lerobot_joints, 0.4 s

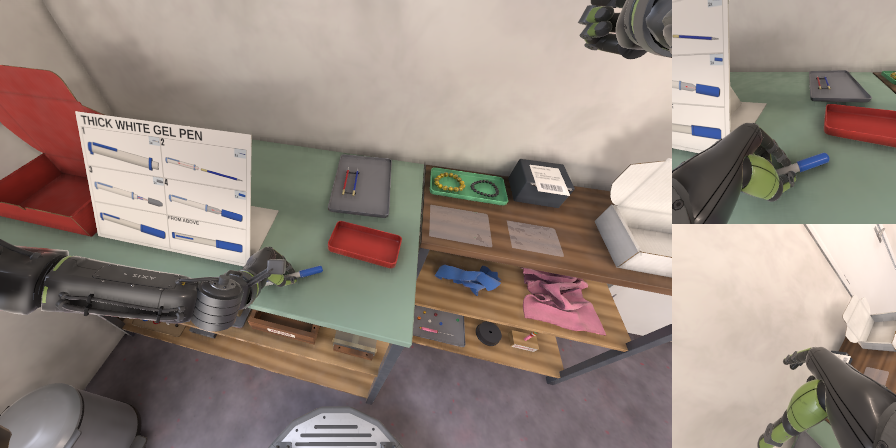R joints 105 57 -62 131 42 -106 159, 481 -248 514, 93 33 -17, 31 -94 -12, 96, tips 15 -12 123, 24 105 124, 6 106 125, -10 40 67, -21 39 60. L joints 77 48 -119 125 2 -60 142, 430 102 16, 19 -50 -85, -96 -29 -5, 1, tips 17 -34 124, 16 -56 126, 7 -44 65, -10 -42 58, -22 -41 53. Torso joints 404. Base. Head 0 49. Camera 100 0 570, 66 0 -75, 0 -100 0
{"right_j1.pos": 105.1, "right_j2.pos": 56.6, "right_j3.pos": -62.0, "right_j4.pos": 131.4, "right_j5.pos": 41.6, "right_j6.pos": -106.0, "right_j7.pos": 158.9, "right_grip.pos": 100, "right_thumb_x.pos": 15.1, "right_thumb_y.pos": -12.3, "right_thumb_z.pos": 123.0, "right_index_x.pos": 23.7, "right_index_y.pos": 105.4, "right_index_z.pos": 124.3, "right_middle_x.pos": 6.1, "right_middle_y.pos": 106.3, "right_middle_z.pos": 125.3, "right_ring_x.pos": -10.0, "right_ring_y.pos": 40.0, "right_ring_z.pos": 66.6, "right_little_x.pos": -21.0, "right_little_y.pos": 38.7, "right_little_z.pos": 59.8, "left_j1.pos": 76.7, "left_j2.pos": 47.5, "left_j3.pos": -119.1, "left_j4.pos": 125.2, "left_j5.pos": 1.5, "left_j6.pos": -59.8, "left_j7.pos": 142.1, "left_grip.pos": 1, "left_thumb_x.pos": 16.7, "left_thumb_y.pos": -34.4, "left_thumb_z.pos": 124.1, "left_index_x.pos": 16.1, "left_index_y.pos": -56.2, "left_index_z.pos": 125.7, "left_middle_x.pos": 6.5, "left_middle_y.pos": -44.3, "left_middle_z.pos": 64.8, "left_ring_x.pos": -10.4, "left_ring_y.pos": -42.1, "left_ring_z.pos": 57.9, "left_little_x.pos": -21.5, "left_little_y.pos": -40.9, "left_little_z.pos": 52.6, "t1.pos": 404.0, "forward.pos": 0.0, "left.pos": 0.0, "turn_left.pos": 0.0, "pan.pos": -0.1, "tilt.pos": 48.9}

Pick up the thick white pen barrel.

{"right_j1.pos": 105.1, "right_j2.pos": 56.6, "right_j3.pos": -62.1, "right_j4.pos": 131.3, "right_j5.pos": 41.5, "right_j6.pos": -105.9, "right_j7.pos": 158.8, "right_grip.pos": 100, "right_thumb_x.pos": 14.9, "right_thumb_y.pos": -12.0, "right_thumb_z.pos": 123.1, "right_index_x.pos": 23.1, "right_index_y.pos": 105.6, "right_index_z.pos": 124.3, "right_middle_x.pos": 5.9, "right_middle_y.pos": 106.3, "right_middle_z.pos": 125.3, "right_ring_x.pos": -10.1, "right_ring_y.pos": 40.2, "right_ring_z.pos": 66.4, "right_little_x.pos": -20.7, "right_little_y.pos": 38.6, "right_little_z.pos": 59.8, "left_j1.pos": 76.3, "left_j2.pos": 47.4, "left_j3.pos": -119.1, "left_j4.pos": 124.6, "left_j5.pos": 1.3, "left_j6.pos": -59.5, "left_j7.pos": 142.3, "left_grip.pos": 0, "left_thumb_x.pos": 17.7, "left_thumb_y.pos": -48.5, "left_thumb_z.pos": 120.2, "left_index_x.pos": 18.1, "left_index_y.pos": -41.7, "left_index_z.pos": 120.2, "left_middle_x.pos": 6.6, "left_middle_y.pos": -45.4, "left_middle_z.pos": 62.7, "left_ring_x.pos": -10.4, "left_ring_y.pos": -42.6, "left_ring_z.pos": 56.5, "left_little_x.pos": -21.6, "left_little_y.pos": -41.9, "left_little_z.pos": 51.5, "t1.pos": 403.8, "forward.pos": 0.0, "left.pos": 0.0, "turn_left.pos": 0.0, "pan.pos": -0.1, "tilt.pos": 48.9}
